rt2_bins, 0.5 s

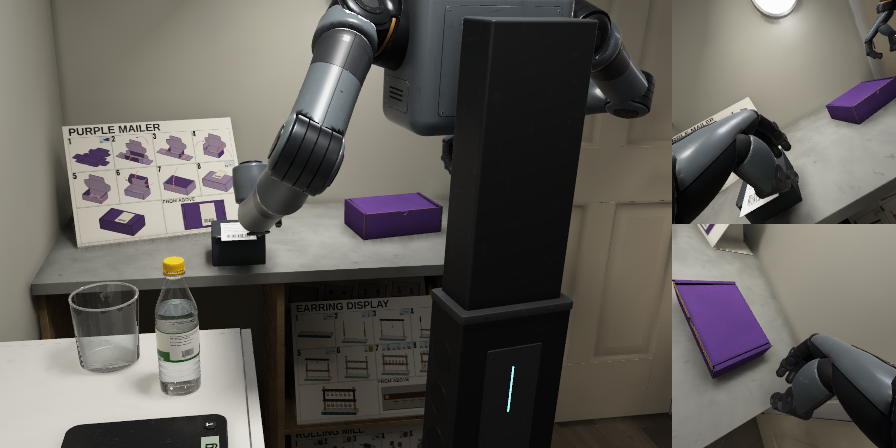R 548 -271 1001, -15 -8 -99, 87 47 -17, 24, tips 17 27 123, 25 66 125, 6 67 125, -14 67 121. L 340 279 987, 39 -28 -88, -88 15 -44, 30, tips 17 -24 123, 26 -70 125, 6 -70 124, -15 -70 121. Base. Camera -1048 626 1457, 89 -31 -33, -32 -95 2

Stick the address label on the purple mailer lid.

0 128 128 128 128 128 128 192 128 128 128 128 128 128 128 128 128 128 128 128 110 179 116 139 61 145 176 128 128 128 128 128 128 128 128 128 128 128 128 128 128 128
